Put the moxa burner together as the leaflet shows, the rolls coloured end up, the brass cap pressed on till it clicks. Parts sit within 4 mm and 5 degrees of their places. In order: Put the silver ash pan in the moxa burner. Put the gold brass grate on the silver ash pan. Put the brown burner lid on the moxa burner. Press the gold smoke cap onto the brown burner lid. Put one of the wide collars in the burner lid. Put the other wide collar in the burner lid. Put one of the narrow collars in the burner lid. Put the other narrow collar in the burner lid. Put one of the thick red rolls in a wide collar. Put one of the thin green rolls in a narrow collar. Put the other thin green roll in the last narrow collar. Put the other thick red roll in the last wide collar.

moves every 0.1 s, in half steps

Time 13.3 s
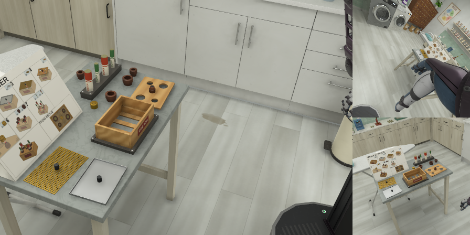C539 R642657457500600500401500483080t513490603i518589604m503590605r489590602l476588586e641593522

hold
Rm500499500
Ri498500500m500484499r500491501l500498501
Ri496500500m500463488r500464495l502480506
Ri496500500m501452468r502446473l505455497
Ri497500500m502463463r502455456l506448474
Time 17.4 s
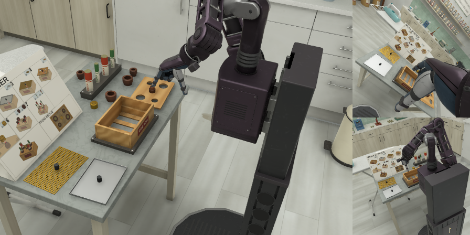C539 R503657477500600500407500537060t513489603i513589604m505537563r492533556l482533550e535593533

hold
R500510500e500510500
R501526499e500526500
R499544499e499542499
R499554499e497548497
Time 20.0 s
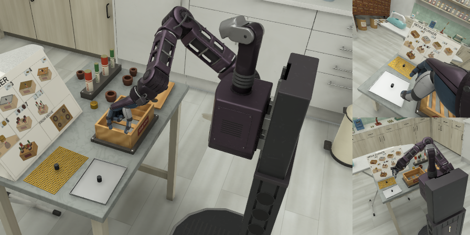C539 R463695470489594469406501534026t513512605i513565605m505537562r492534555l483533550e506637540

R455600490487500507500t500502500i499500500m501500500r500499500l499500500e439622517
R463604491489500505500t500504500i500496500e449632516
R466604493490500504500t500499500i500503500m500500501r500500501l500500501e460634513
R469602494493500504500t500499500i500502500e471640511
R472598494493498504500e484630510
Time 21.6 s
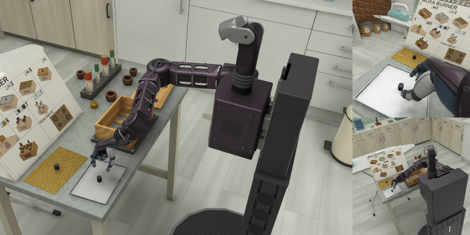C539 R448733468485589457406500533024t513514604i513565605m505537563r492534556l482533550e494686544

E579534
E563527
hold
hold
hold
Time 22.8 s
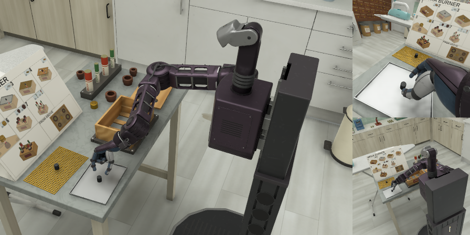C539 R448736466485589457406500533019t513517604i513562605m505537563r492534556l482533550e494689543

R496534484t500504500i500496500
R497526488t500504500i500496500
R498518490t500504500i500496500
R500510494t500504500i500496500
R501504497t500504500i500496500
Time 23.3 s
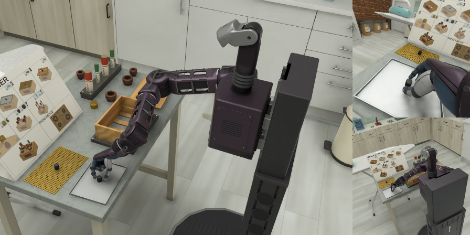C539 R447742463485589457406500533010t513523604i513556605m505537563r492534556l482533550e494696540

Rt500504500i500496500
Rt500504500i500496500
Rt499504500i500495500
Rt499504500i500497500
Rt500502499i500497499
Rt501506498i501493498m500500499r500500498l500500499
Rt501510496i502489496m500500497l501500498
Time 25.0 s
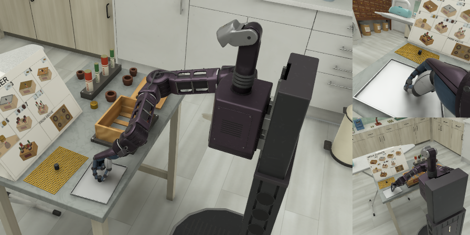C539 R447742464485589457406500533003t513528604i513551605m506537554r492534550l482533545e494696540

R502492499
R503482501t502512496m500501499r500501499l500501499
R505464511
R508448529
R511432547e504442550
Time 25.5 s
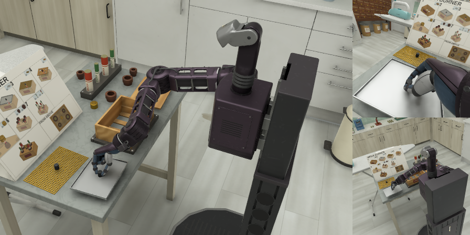C539 R448736466485589457406500533004t513528604i513551605m506538553r492534548l482534543e494692543

R515420561500502500500r499501499l500501499e508408560
R517416571e518380564
R520418578e531386567
R522432588502502499500e542422580
R524448598e552450587
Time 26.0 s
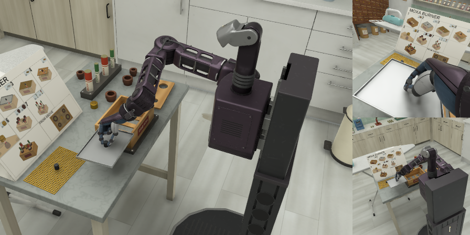C539 R452717484484589457406499534004t513528604i513551605m506538553r491535547l482535543e500669560

R525468605500502500500
R524486609500502500500
R525500611
R524512609501502497500
R525518607501504497500
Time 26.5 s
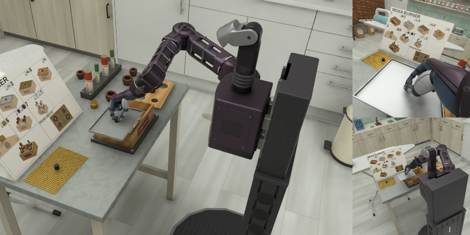C539 R457713509483589457407499536004t513528604i513551605m506538553r491535547l482535543e517667583

R524522603
R521522591500502500500
R517518571
R511512541
hold
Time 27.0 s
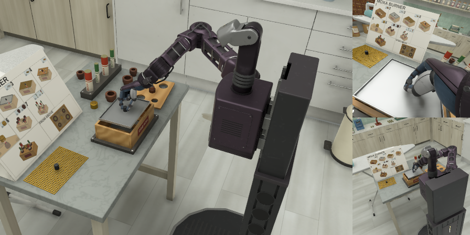C539 R462719532483589458407500538004t513528604i513551605m506538553r491535547l482535543e533672595

R501500502
R501498497
hold
R501500497502500499500
R501502497504500494500
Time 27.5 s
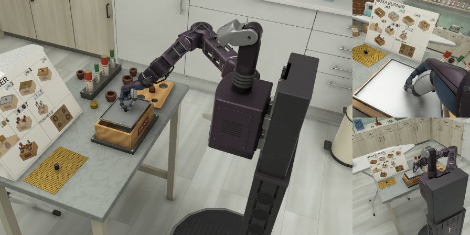C539 R463719533483589458407500538004t513528604i513551605m506538553r491535547l482535543e534672595

R501506497508500488500
R501510497
R499512498
R496510502
R494504502
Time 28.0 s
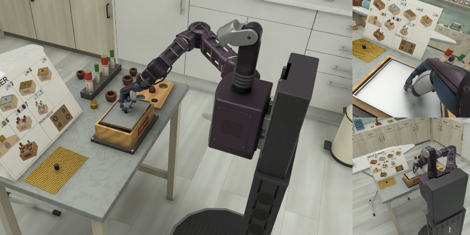C539 R462722533488591461407504538004t513528604i513551605m506538553r491535547l482535543e531671594

R496506500503500503500
R501514497505500507500
R505526496506500508500
R507538495506500508500
R505542496
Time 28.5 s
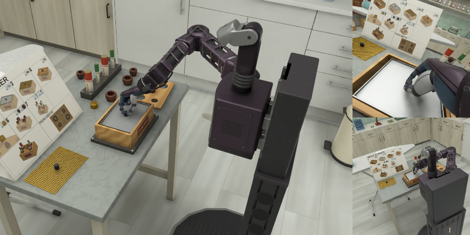C539 R462727533484592464407498538004t513528604i513551605m506538553r491535547l482535543e531675594

R502538495503500501500
R500526496
R498514494
R500506494
R499502492
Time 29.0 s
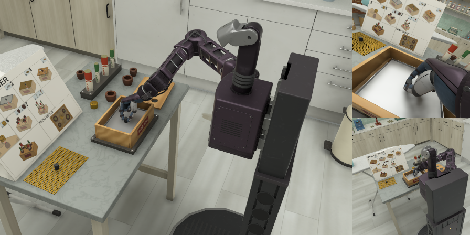C539 R462733533483592465407497538004t513528604i513551605m506538553r491535547l482535543e529680594

R500508496496500502500
R500516500493500503500
R503526503491500504500
R503530503493500503500
R503528501494500502500
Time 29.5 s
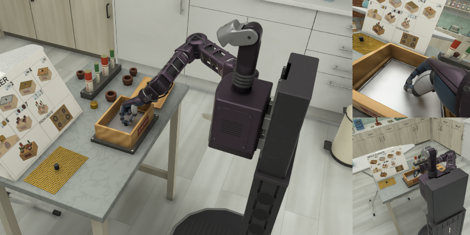C539 R462738532481590460407497538004t513528604i513551605m506538553r491535547l482535543e531684595

R500522500
hold
R501504497
hold
hold
R501496497t501508498i501491497r500501500
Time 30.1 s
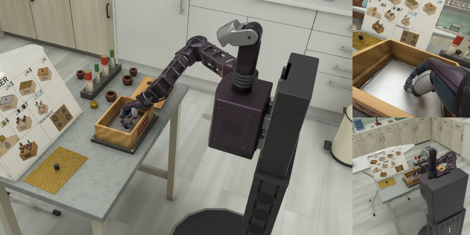C539 R462741533481589459407497538004t513528604i513551605m506538553r491535547l482535543e532687595

R500494500t500503499i500497499
R500484500t500499500i500501500r500499500
R497470499t500497500i500503500r500499500
R483448485498500501500t500495500i500505500
R468432470t500487500i500513500m500498503r500500503l500499501
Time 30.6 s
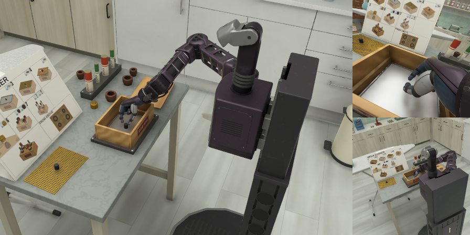C539 R461735532481589459407497538008t513525604i513554605m506538553r491535547l482535542e531683595

R454422452496498502500t500489500i500511500m500499503r500499503l500499504e453444470
R443418442496498502500i500507500m500499506r500499506e444444461
R435426434494498500500m500500505l501499505e440452451
R431438429494498500500m500500505e437468442
R424454423494498502500m500500503r500500502l501499503
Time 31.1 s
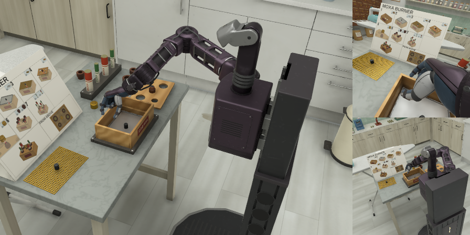C539 R447717518481587455407499536024t513514604i513564605m506536560r492534554l482533548e517672584

R419472417493498503500m500500502r500500502
R419498415493498503500
R419516417493498503500
R423538420493498503500
R424550423493498503500
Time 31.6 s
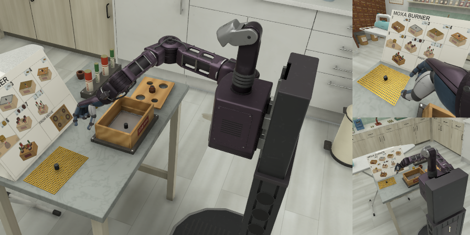C539 R426717498481584449406500534024t513514604i513565605m506536562r492534555l482532550e501675564

R428562428494498502500
R433568433494500502500
R445564443495500504500e477572414
R457554455e489572429
R477534477499500503500e498546460
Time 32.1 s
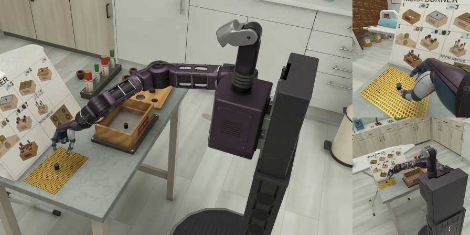C539 R411731482481581445406500533024t513514604i513565605m506536562r492534555l482532550e494690542

R492514492e499520483
hold
hold
hold
hold
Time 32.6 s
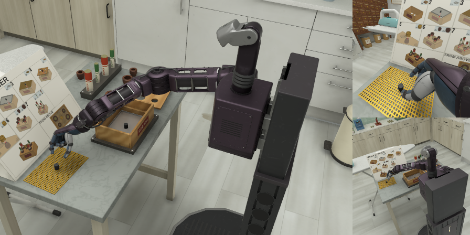C539 R410733481481581445406500533024t513514604i513565605m506536562r492534555l482532550e494692540

hold
R502500499
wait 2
R497516488t500505500i500495500
R495532478
R495538474i500495500
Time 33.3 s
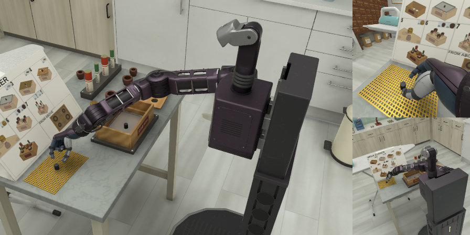C539 R409737479481581445406500533018t513518604i513560605m506536562r492534555l482532550e493694537

R495530478t500504500i500495500
R496522484i500495500
R497516488t500503500i500495500
R500510494500500500500t500503500i500495500
Rt499504500i500495500
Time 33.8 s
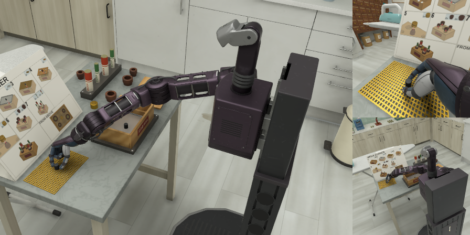C539 R408742476481581445406500533011t513522604i513554606m506536562r492534555l482532550e494697531

Ri500495500
Rt500504500i500498500
Rt500504500i500500499
Rt500504500
Rt501502499i501495499
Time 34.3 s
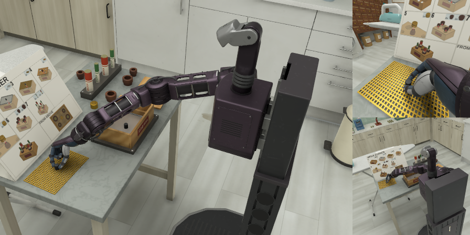C539 R408742476481581445406500533006t512526605i513552605m506536562r492534555l482532550e494697531

Rt501505498i502490498m500500499r500500499l500501499
Rt501509497i502486496m500500497r500500497l500500498
Rt501511497
Rm500500497l501500498
Rt501512497m500500497r500500498l501500498
Rr500500498
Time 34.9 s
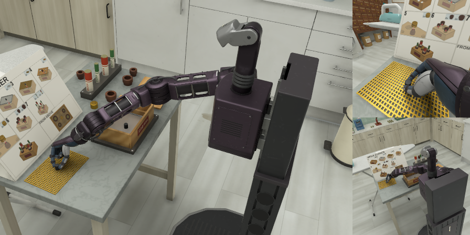C539 R408742476481581445406500533005t513525604i513549605m506537558r492534552l483533547e494697531

R501496497m500500497r500500498l500500498
hold
Rm500500497r500500498l500500498
hold
hold
R503488501m500501498r500501498l500501499
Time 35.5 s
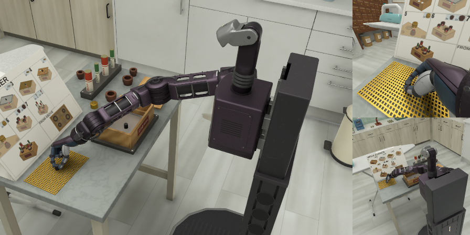C539 R408742476481581445406500533004t512525604i513549605m506537554r492533549l482533544e494697531

R505476502
R516458513
R529444527500498500500
R539430542
R548422551
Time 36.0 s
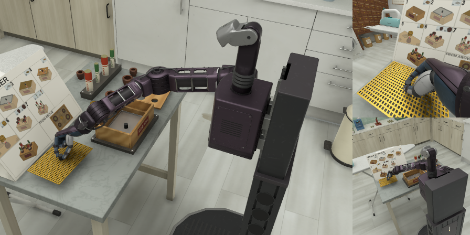C539 R412731481481581445405500532005t512525604i513549605m506538552r492534548l482534543e494691542

R556422555500498500500
R559428558500496500500
R564438564
R569450571499496498500
R573466576499496498500
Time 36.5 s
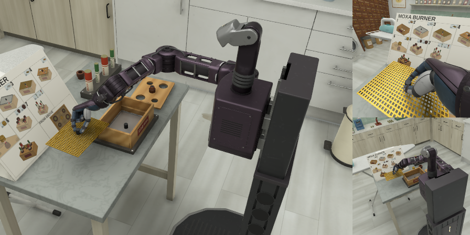C539 R427715496481581444405499531005t512525604i513549605m506538552r492534548l482534543e502682565

R576482577
R576496578501496497500
R576504578
R576512578500496500500
R578516576500496500500
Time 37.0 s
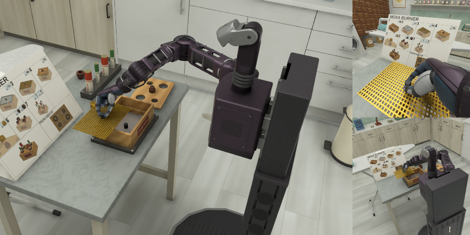C539 R445714516483581444404499529005t512525604i513549605m506538552r492534548l482534543e519681586

R576520577t503512496i502490497r500501499l500501500
R571522570501496497500
R556520557
R540514539
R521508519t501510497i501488496r499501500l500501499
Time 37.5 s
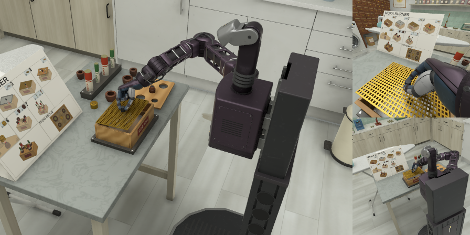C539 R460718531484581444404500527004t514527604i514550606m506538552r492535547l482535543e538684598

R509502505500498500500
hold
hold
hold
hold
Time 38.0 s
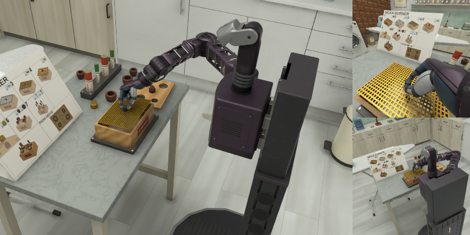C539 R462719533485581443403500526004t514526604i513550606m506538552r491536547l482536542e540684599

R502498499502500504500
R502496499504500509500
R504498498503500512500
R504502498503498512500
hold
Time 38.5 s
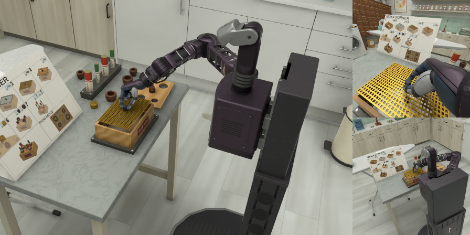C539 R462719533479581445404493525004t514526604i513550606m506538552r491536547l482536542e542686599

hold
hold
hold
R501500497
R499500498
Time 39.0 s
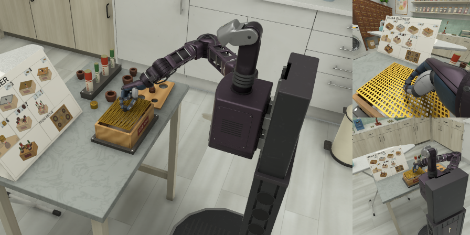C539 R462719533479581445404492525004t514526604i513550606m506538552r491536547l482536542e542686599

hold
R499500498t500510497
hold
hold
R503502497503500492500
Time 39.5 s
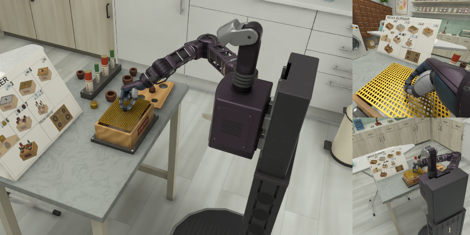C539 R462719533479581445404492525005t513526604i513550606m506538552r491536547l482536542e542686599

R504506498505500485500
R502510499503498488500
R501512497
R496508495
R491502493
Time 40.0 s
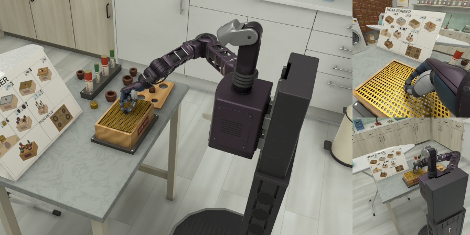C539 R462722533485583446403498524005t513526604i513550606m506538552r491536547l482536542e540685599

R491502493499500503500
R498506494499500507500
R502508499498500512500e510508502
R504512500498500512500
R506520500
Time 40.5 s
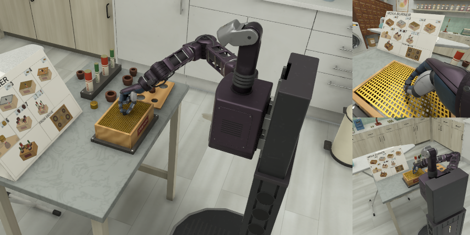C539 R461724533480581445403493524005t513526604i513549606m506538552r491536547l482536542e540687599

R506530500500500504500
R504536500
R502538499
R501530497
R501522497
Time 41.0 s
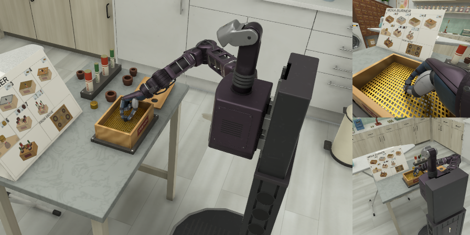C539 R462732533479581445403491524005t513526604i513549606m506538552r491536547l482536542e542693599

hold
R501504497
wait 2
R501500497t500508498i502491497
R500496500t500503499i501497499
R503488507500502500500t500499500i500501500
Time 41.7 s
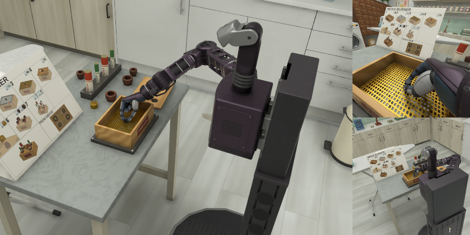C539 R462733533479581445403491524005t513526604i514550606m506538552r491536547l482536542e542693599

R506478519t500497500i499503500
R516462539498508501500t500495500i499505500
R526450561497514499500t499483500i499518499m500499504r500498502l500499503
R535444578497522497500t500482500i500521499m500499503r501497503l500499502
R541446587495528498500t500487500m500499507r500500504l500499504
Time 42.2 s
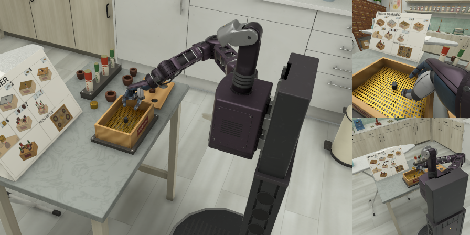C539 R466724545474580446406492533026t513512604i512565605m506537555r491534549l481535544e553687603

R547456595495532498500t500494500i500508500m500499506r500500503l501498505
R550468598495534498500m499500505r500500502
R552484602495534498500m499500503r500500502
R550500603493534499500r500500502
R549520601493534499500l500500501
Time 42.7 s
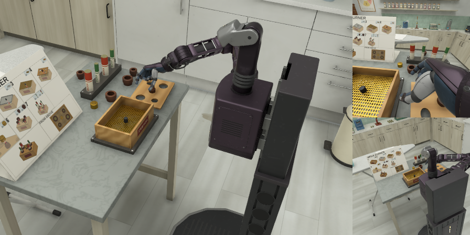C539 R478717571460578451420496559036t513506604i512573605m505536561r492534553l482533549e577683604

R548534599493534499500r500500502
R547546595496532500500
R543552591496530500500
R536552576496524500500r500500501
R529544557496520500500
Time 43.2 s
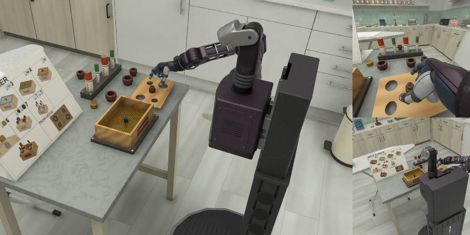C539 R488727593449575459436499577036t513506604i512573605m505536562r492534555l482533550e592682601

R517526530
hold
R500500500
hold
hold
R487514490t500505500i500495500
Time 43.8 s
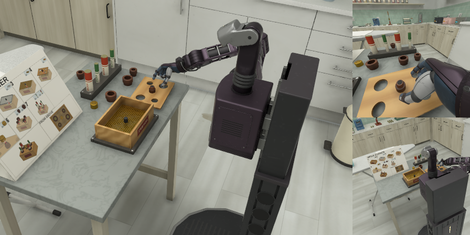C539 R491731599446575461442500581036t513506604i512573605m505536562r492534555l482533550e594682601

R478528483
R474534480t500505500i500495500
R479530485t500504500i500495500
R484522487t500504500i500495500
R487516490i500495500
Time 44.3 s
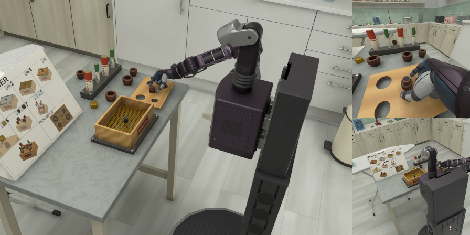C539 R486738595446575461441500581025t513513604i512565605m505536562r492534555l482533550e587685602

Rt500504500i500495500
Rt500504500i500495500
Rt500504500i500495500
Rt500504500i500495500m500501501
Rt500504500i500499500
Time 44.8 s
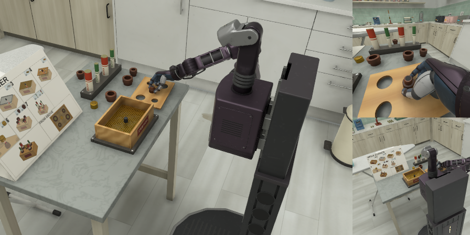C539 R485739595446575461442500581017t513518604i513560606m505536562r492534555l482533550e586686603

Rt500504500
Rt500504500
Rt500503499i501493499
Rt500510498i501486497m500500498r500500498l500500498
Rt501516495i502481494m500500497l501500498
Rt501517495i502482494r500500498
R501494497t502519495i503482495m500500497r500500498l501501498
R501482497r500500498
